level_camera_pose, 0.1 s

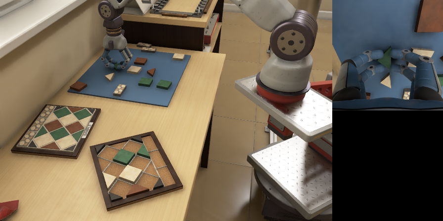R -208 651 1213, 0 100 0, 97 0 -22, 13, tips 18 -15 130, 18 13 130, -18 13 130, -18 -14 131. Base. Camera 670, 0 59 81, 100 0 0
R448663553500600500597500478013t500500500i500500500m500500500r500500500 B500500500

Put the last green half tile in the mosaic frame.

R448659552501600500598499480010t500502499i500498499m500497499r500505497
